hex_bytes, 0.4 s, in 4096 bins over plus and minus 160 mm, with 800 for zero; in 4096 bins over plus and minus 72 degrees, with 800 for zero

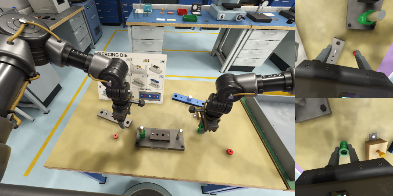R 283 590 305, 0 100 0, 7 0 100, 27. L -109 541 329, -1 100 0, -24 0 -97, 74. Base. Camera 630, 0 75 66, 100 0 0

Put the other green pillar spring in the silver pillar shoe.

7FF800636800800800FFF4836B78C88058028BE54C800800800
